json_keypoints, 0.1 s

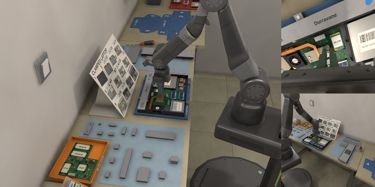R 479 54 846, 0 0 -100, 5 -100 0, 7. Base. Camera -28 1139 1744, 40 -69 -60, -87 -48 -2
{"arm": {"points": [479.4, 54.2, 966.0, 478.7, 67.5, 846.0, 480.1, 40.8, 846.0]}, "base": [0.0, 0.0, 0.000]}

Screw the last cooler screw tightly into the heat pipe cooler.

{"arm": {"points": [479.4, 54.0, 965.4, 481.7, 63.7, 845.4, 476.8, 44.3, 845.4]}, "base": [0.0, -0.1, 0.000]}
